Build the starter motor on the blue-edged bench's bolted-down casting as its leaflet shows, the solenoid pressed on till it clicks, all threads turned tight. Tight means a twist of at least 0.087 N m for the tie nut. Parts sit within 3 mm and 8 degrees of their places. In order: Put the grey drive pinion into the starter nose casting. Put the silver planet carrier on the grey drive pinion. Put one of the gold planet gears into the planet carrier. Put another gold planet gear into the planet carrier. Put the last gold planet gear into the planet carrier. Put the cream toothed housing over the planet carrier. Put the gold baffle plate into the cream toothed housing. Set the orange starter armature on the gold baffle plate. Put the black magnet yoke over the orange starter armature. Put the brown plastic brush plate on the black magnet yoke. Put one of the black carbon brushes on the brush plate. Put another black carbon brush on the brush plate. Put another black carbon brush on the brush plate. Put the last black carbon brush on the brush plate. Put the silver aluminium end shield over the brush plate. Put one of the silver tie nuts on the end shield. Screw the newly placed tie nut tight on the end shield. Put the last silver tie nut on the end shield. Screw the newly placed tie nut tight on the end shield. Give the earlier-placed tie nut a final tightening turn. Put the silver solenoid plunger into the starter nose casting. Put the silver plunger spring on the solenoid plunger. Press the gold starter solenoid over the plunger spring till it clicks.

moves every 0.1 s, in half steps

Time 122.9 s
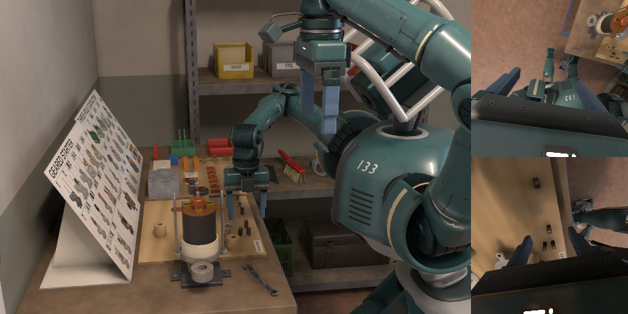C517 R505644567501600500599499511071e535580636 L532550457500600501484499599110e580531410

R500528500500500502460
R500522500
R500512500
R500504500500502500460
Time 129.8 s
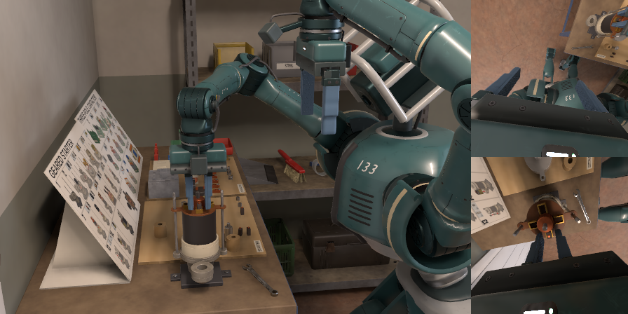C517 R481608504500600500599500513027e506551575 L532550457500600501484499599110e580531410

R500498500
R500482500
R500462502
R506440516
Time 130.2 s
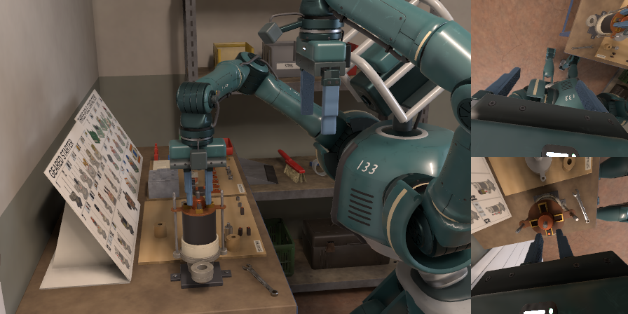C517 R481604504500600500599500513027e506550575 L532550457500600501484499599110e580531410

R510430538
R519452568e529480562
R525486592500502500500
R527516600
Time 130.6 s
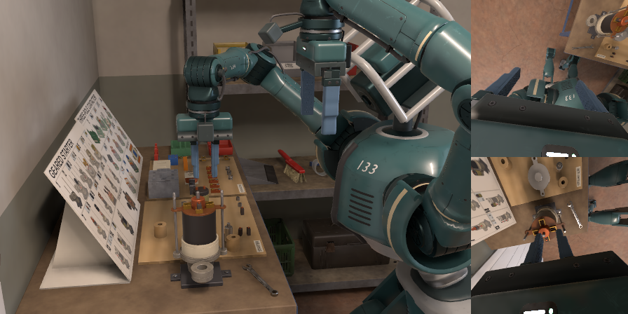C517 R484595517500600500599500512027e512546588 L532550457500600501484499599110e580531410

R527532600
R525540598
R527542598e537534592
R527544598e543538590
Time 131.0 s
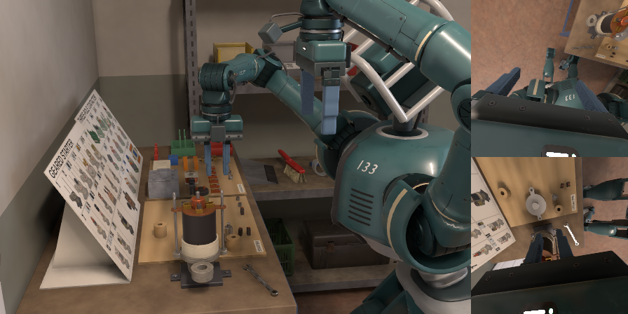C517 R489602538500600500599500512027e518553608 L532550457500600501484499599110e580531410

R527544596e545544586
R525544596e549552582
R525544596e555558578
R525544596e561566573
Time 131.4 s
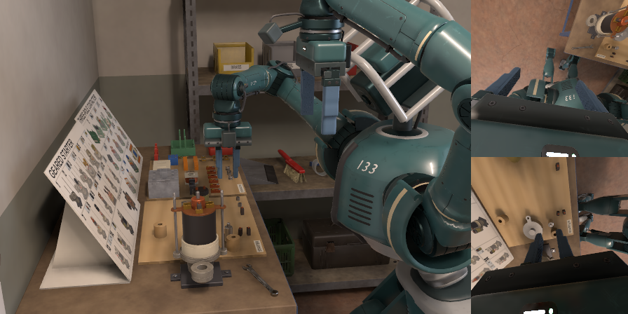C517 R495612559500600499599500512027e528564627 L532550457501600501484499599110e580531410

R525546594500502498500e563572565 L500500500
R525552592e567578557
R525560588
R521566578
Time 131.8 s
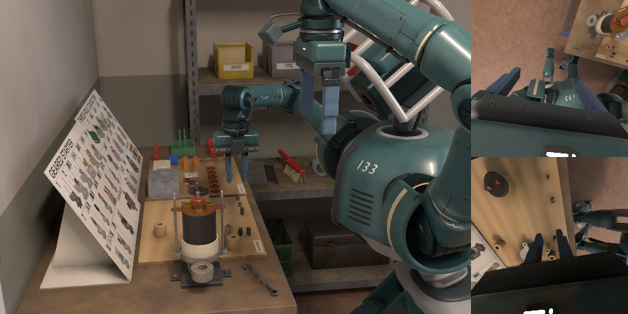C517 R500623579501600499599499511027e543581640 L532550457500600501484499599110e580531410

R519574568
R512572548
R508566530
R504548514
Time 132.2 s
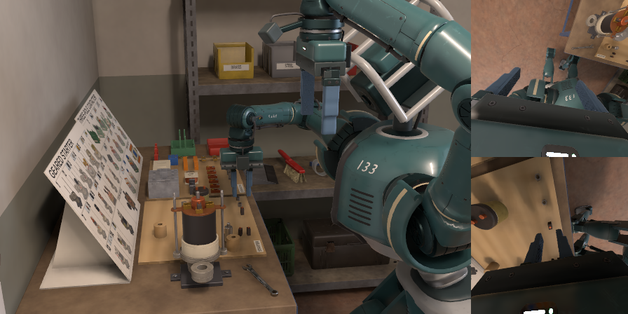C517 R502638590501600499599499511027e554593644 L532550457500600501484499599110e580531410

R502530506
R500514502
hold
hold
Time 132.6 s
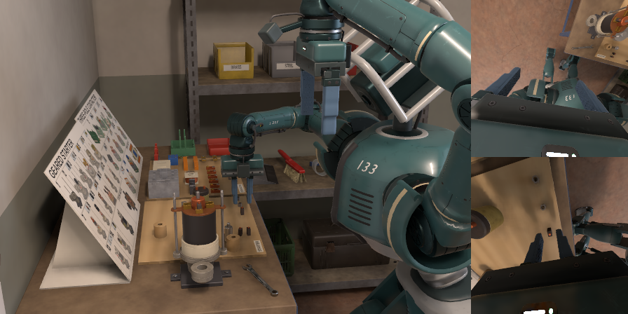C517 R503642590501600499599499511027e555595644 L532550457500600501484499599110e580531410

hold
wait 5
R500512500
R500526500502500500500
R500528500
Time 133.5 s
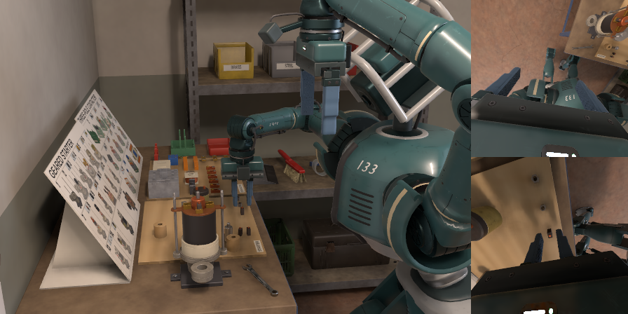C517 R503645590501600500599499511027e555595644 L532550457500600501484500599110e580531410

R500522500
R500512500
hold
hold
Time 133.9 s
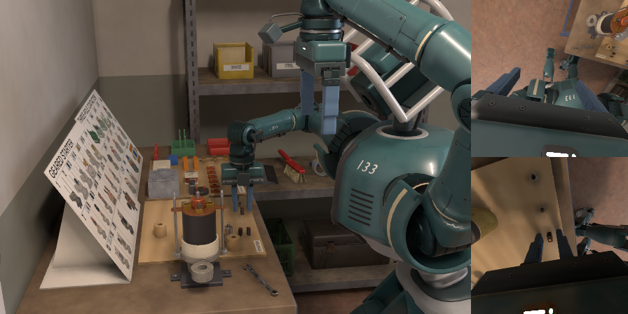C517 R503648590501600500599499511027e555595644 L532550457500600501484500599110e580531410

R500500500500500500480
hold
hold
hold
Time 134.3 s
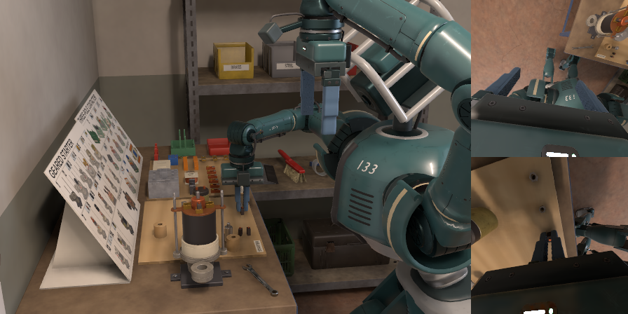C517 R503648590501600500599499511008e555595644 L532550457500600501484499599110e580531410

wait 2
R500498500500500500497
R500484500
R500464498
R496438488
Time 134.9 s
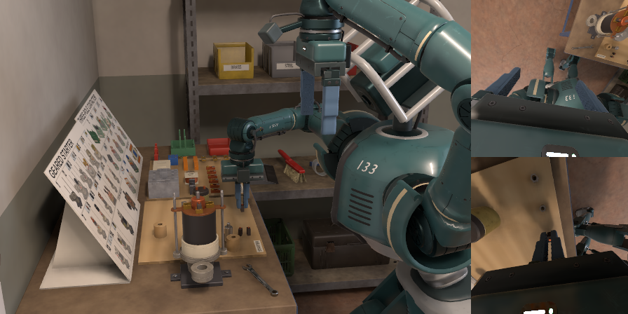C517 R503644590501600500599499511008e555594644 L532550457500600501484500599110e580531410

R492418476
R486410460
R481414444
R477422432
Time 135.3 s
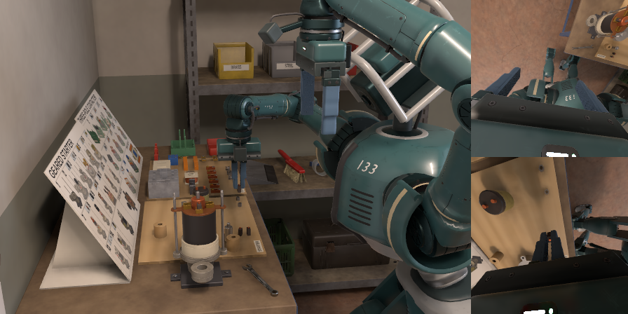C517 R500626582501600500599499511008e545585641 L532550457500600501484500599110e580531410

R475430426e434422459
R473436420
R471440416
R471444416
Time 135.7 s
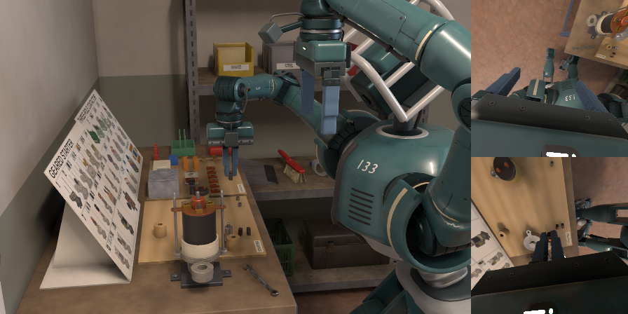C517 R495612565501600501599499511008e531569630 L532550457500600500484500599110e580531410

R469444416
R471444414498498500500e453440426
R471444414e459444422
R471444414e463450418
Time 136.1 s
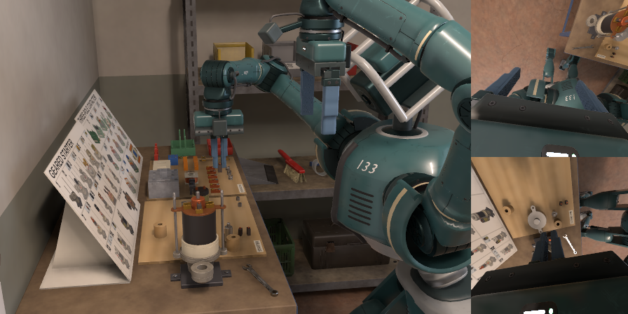C517 R489600547501600500599499512008e520556615 L532550457500600500484500599110e580531410

R471448414
R469452410
R469464410
R469492412
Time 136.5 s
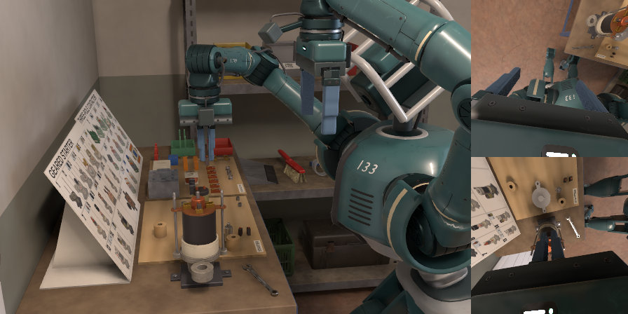C517 R482590528501600500599499512008e513549596 L532550457500600501484500599110e580531410

R473524424
R482550452e480508460
R492560480
R498550498
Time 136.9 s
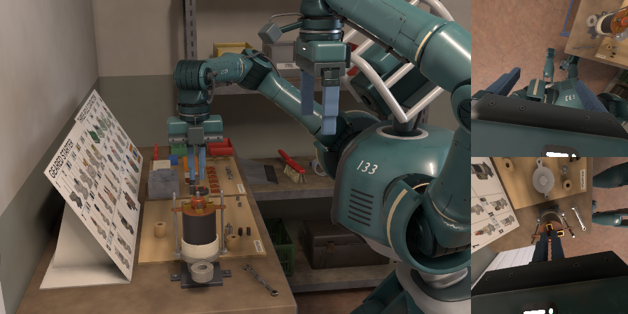C517 R479599517501600500599499512008e508550586 L532550457500600501484500599110e580531410

R500532502
hold
R500504500
hold
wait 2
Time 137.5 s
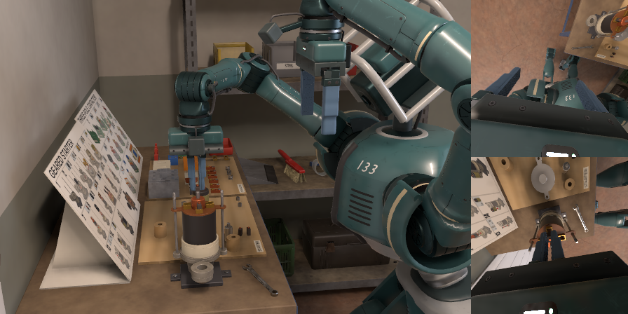C517 R479603517501600500599499512008e507552587 L532550457500600501484499599110e580531410

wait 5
R500504500
R500508500
R500512500
R500512500
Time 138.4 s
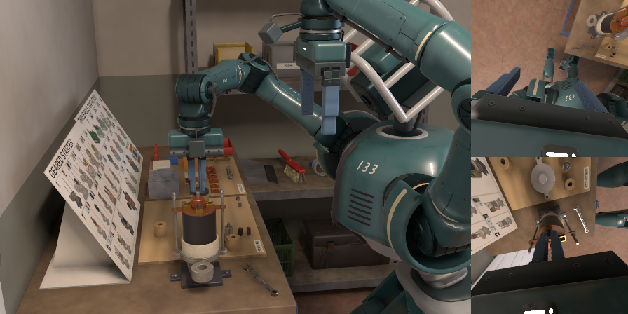C517 R479604517501600500599499512008e507552587 L532550457500600501484499599110e580531410

R500510500
R500508500
hold
R500504500
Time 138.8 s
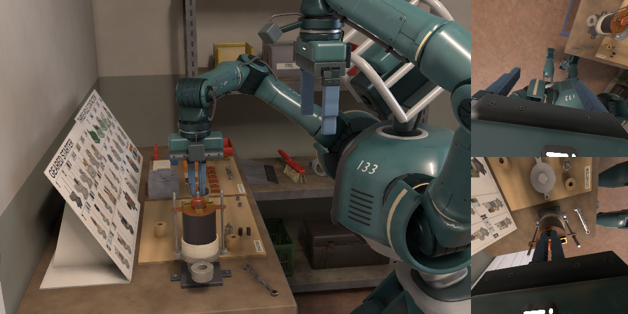C517 R479606517501600500599499512008e507553587 L532550457500600501484499599110e580531410

R500504500
R500504500
R500502500
R500504500
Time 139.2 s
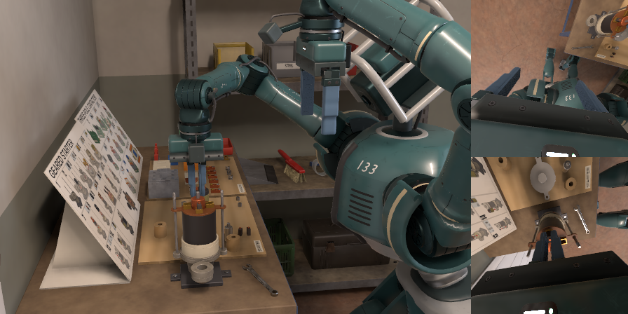C517 R479607517501600500599499512008e507553587 L532550457500600501484499599110e580531410

R500508500
R500508500
R500506500
hold
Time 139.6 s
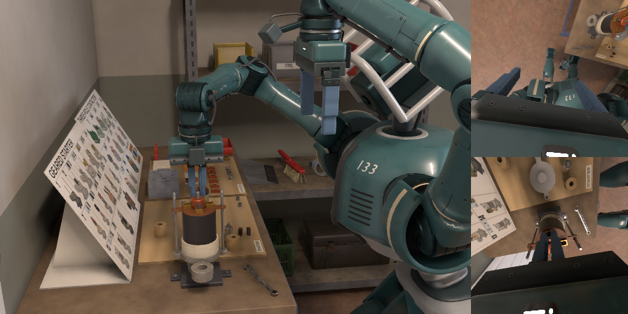C517 R479608517501600500599499512008e506554588 L532550457500600501484499599110e580531410

R500502500
hold
hold
R500502500500498500519
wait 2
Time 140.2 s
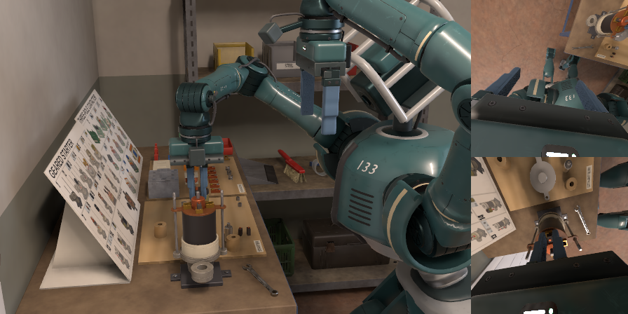C517 R479608517501600500599499513017e506554588 L532550457500600501484500599110e580531410

hold
hold
hold
R500490500
R500472500
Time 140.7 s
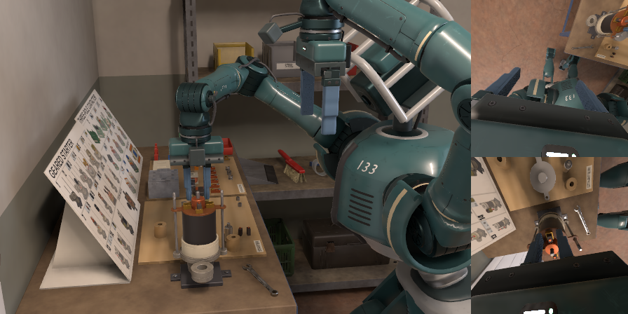C517 R479608517501600500599499513027e506554588 L532550457500600501484499599110e580531410

R502454502500494500500
R508442510502480500500
R516450524502470500500
R526474538500466500500
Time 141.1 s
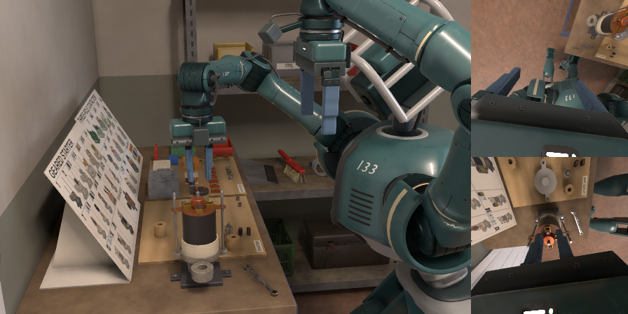C517 R480597519501600501597499525027e509551589 L532550456500600501484499599110e580531410

R532498548500464500500e518504552
R532516548500464500500
R532526544500464500500
R528532542500464498500
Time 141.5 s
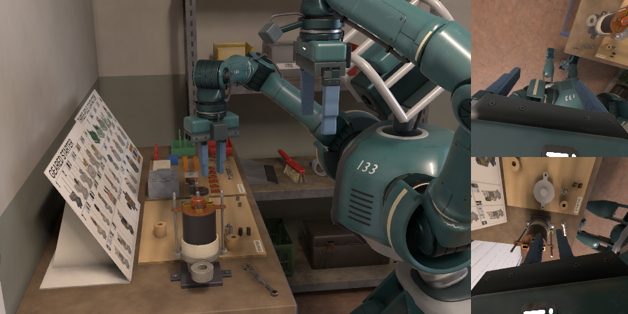C517 R487599529500600500587500550027e512554600 L532550457500600501484499599110e580531410

R528534540500464498500
R526534538500464500500
R526534538500466500500
R524536536502466498500
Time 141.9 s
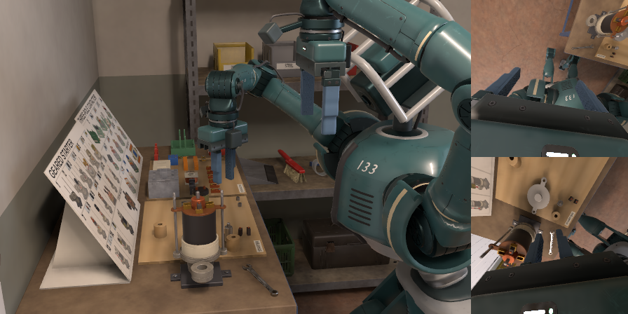C517 R493607538500600500571500571027e514560610 L532550457500600501484499599110e580531410

R524536536502464500500e516522536
R524536534500464500500
R524536534500464500500
R524540534500464498500
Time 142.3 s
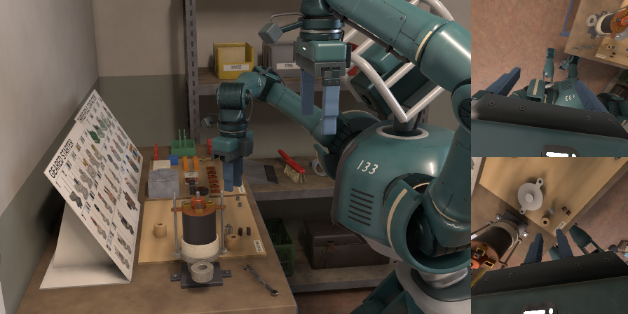C517 R498614545500600500550500587027e517566618 L532550457500600501484499599110e580531410

R522542532500464498500
R522544532500464500500
R520546530500466500500
R520548528500466500500
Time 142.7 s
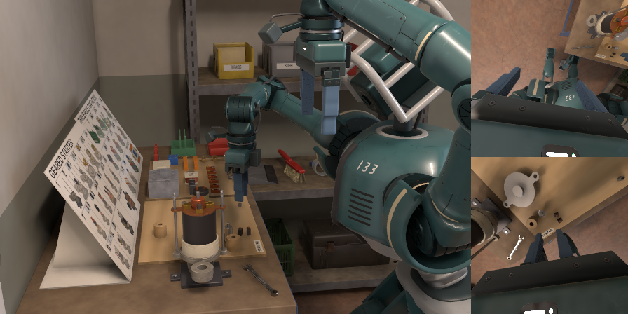C517 R503624552501600500525500597027e521573625 L532550457500600501484499599110e580531410

R518552526500464500500
R516556524502464500500e518526522
R512556518502468500500e514522518
R508550512500472500500e510520512
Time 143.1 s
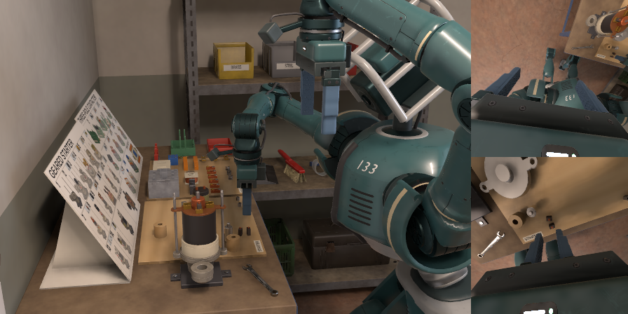C517 R506635557501600500500500600027e525579630 L532550457500600501484499599110e580531410

R506540508500480500500
R502528504500488500500
R500516500500494500500
R500508500
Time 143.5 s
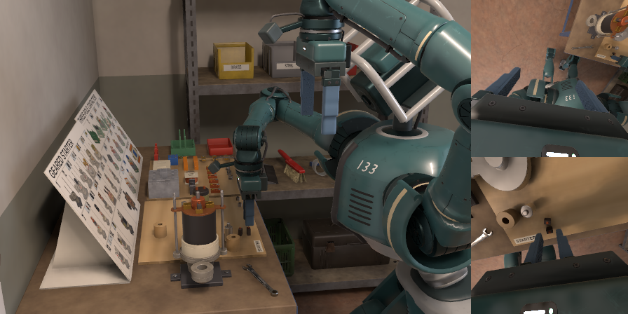C517 R507642558501600500489500599027e526582631 L532550457500600501484499599110e580531410

hold
hold
hold
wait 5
R500512500
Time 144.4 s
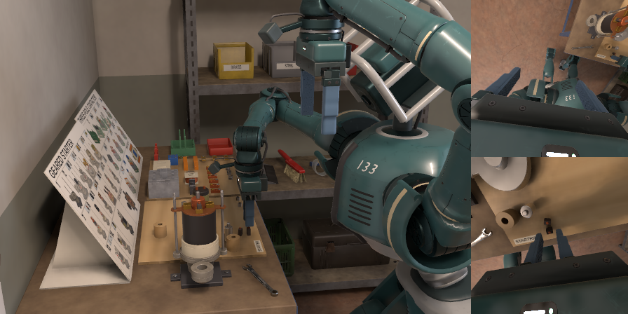C517 R507642558501600500489500599027e526582631 L532550457500600501484499599110e580531410

R500526500500500498500
R500530500
R500522500
R502512500
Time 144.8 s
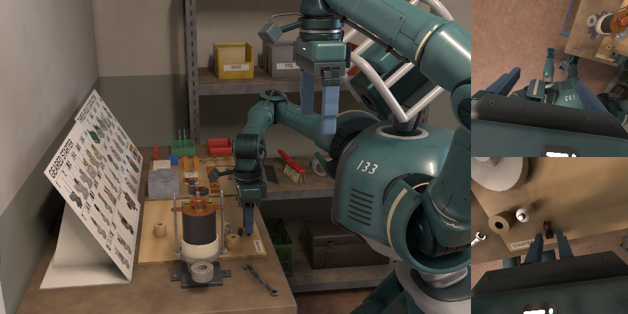C517 R507647558502600500489500599027e525584631 L532550457500600501484499599110e580531410

hold
hold
hold
R500500500500500500482
hold
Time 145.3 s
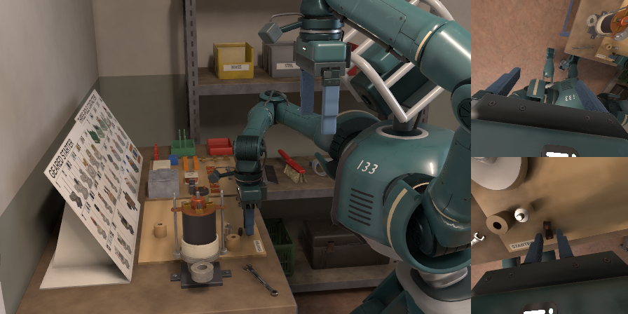C517 R507648558502600500489500599023e525585631 L532550457500600501484499599110e580531410

hold
hold
hold
hold
R500494500
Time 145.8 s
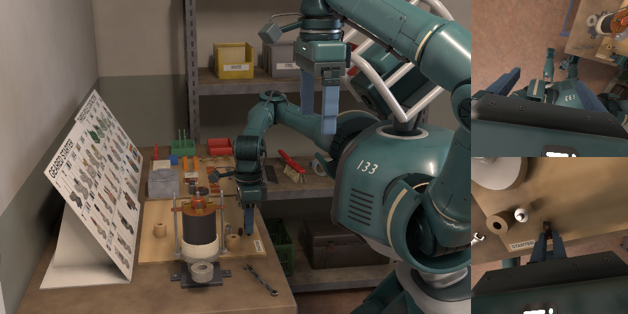C517 R507648558502600500489500599013e525585631 L532550457500600501484499599110e580531410

R500484502500504500500
R498482504500512500500
R500488504500524500500
R500492504500532500500
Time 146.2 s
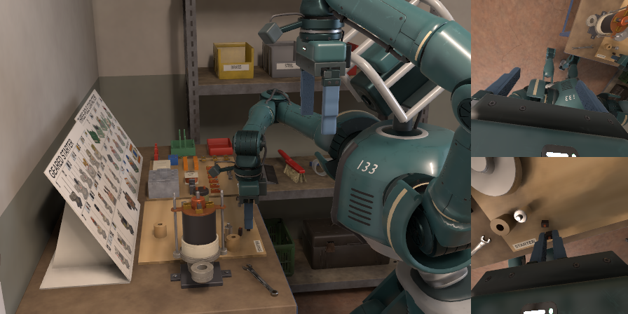C517 R507645559502600500501500600013e526584631 L532550457500600501484499599110e580531410

R498494506500536500500
R498496508500536500500
R498498508500536500500
R500498508500536500500
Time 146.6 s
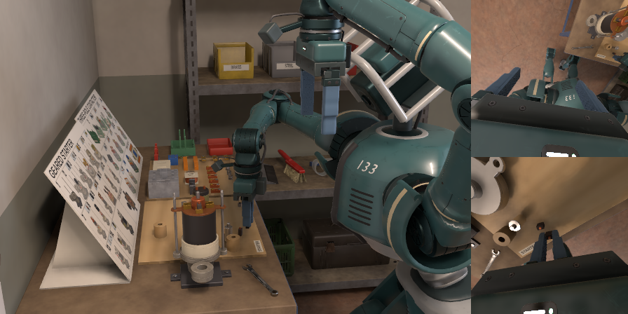C517 R506644560502600500527500596013e527584632 L532550457500600501484499599110e580531410

R500500508500536500500e508494502
R500500506500536500500
R500500506500536500500
R500500508500536500500
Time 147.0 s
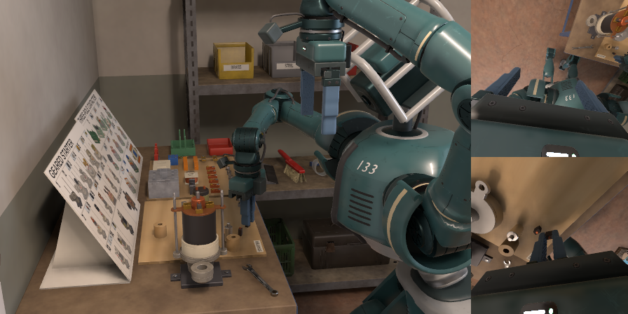C517 R506644562502600500552500585013e529584633 L532550457500600501484499599110e580531410

R498500508500536500500
R498500508500536500500
R498500506500536500500
R500500506500536500500
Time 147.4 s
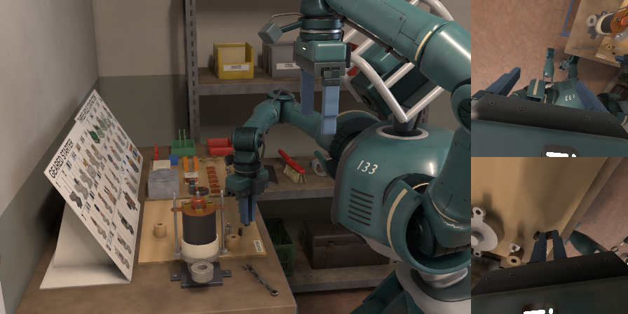C517 R506644563502600499573499568013e531585635 L532550457500600501484499599110e580531410

R500500508500536500500
R500502508500536502500
R498502508500536502500
R498502506500534500500
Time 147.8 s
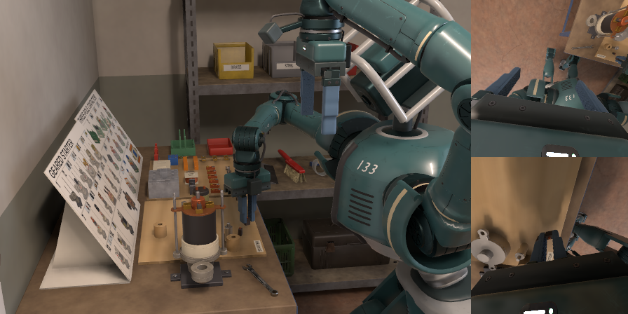C517 R506644565501600499588500547013e533586636 L532550457500600501484499599110e580531410

R498504506500536500500
R500506506500534500500
R500506504500530500500e504496502
R500506502500522500500
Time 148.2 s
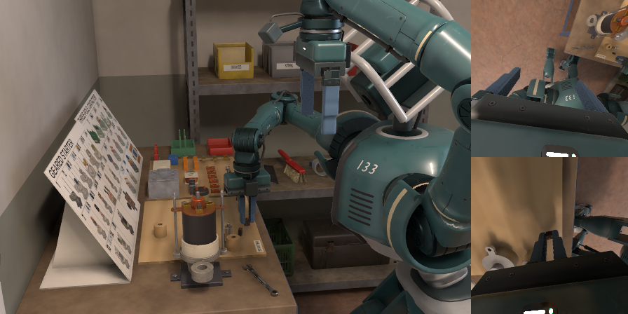C517 R506645566501600499597499525013e534586636 L532550457500600501484500599110e580531410

R498506502500514500500
R500510502500508500500
R500512502500504500500
R500510500
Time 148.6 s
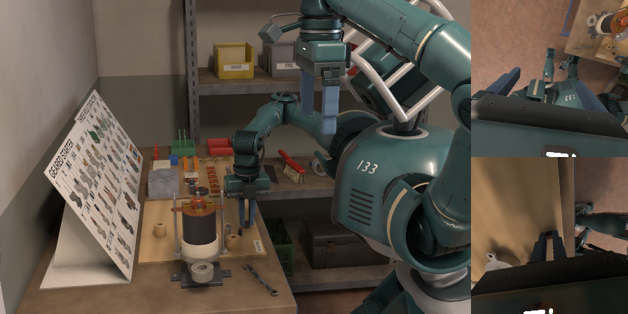C517 R506647566501600499598499520013e534586636 L532550457500600501484500599110e580531410

R500506500
hold
hold
R500500500500500500514
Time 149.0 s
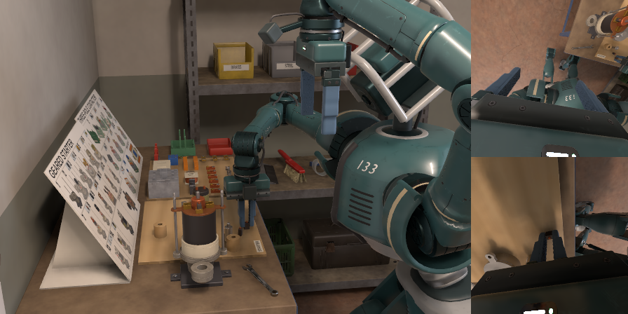C517 R506648566501600499598499520014e534586636 L532550457500600501484499599110e580531410

hold
hold
hold
R500498500
R500486500
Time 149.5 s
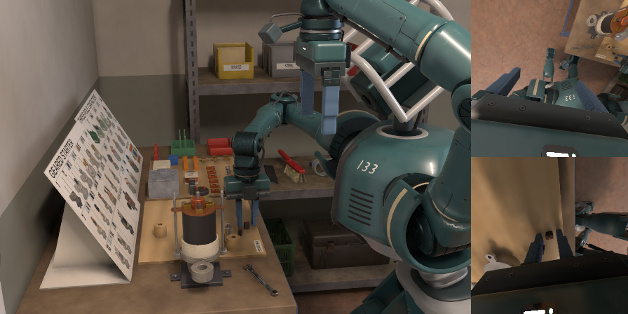C517 R506648566501600499598499520027e534586636 L532550457500600501484499599110e580531410

R500468500500502500500
R500444500500510500500
R498424496500518500500
R492416484502526500500
